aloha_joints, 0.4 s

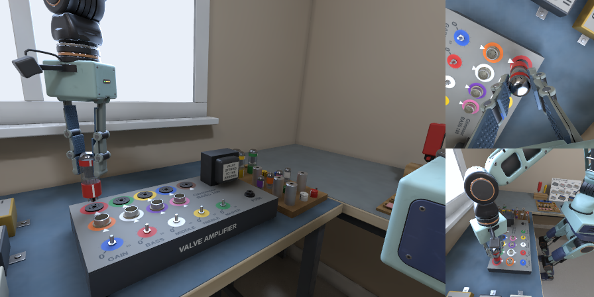R joints -37 48 -7 76 7 56 76, 533 325 152, 0 1 -100, 73 68 0, 30. Torso joints 388. Base. Camera 51 382 297, 76 -60 -24, -61 -79 5
[-0.644, 0.835, -0.122, 1.333, 0.120, 0.979, 1.318, 0.22, 0.388, 0.000, 0.000, 0.000]

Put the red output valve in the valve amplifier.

[-0.639, 0.841, -0.120, 1.329, 0.119, 0.977, 1.306, 0.13, 0.388, 0.000, 0.000, 0.000]
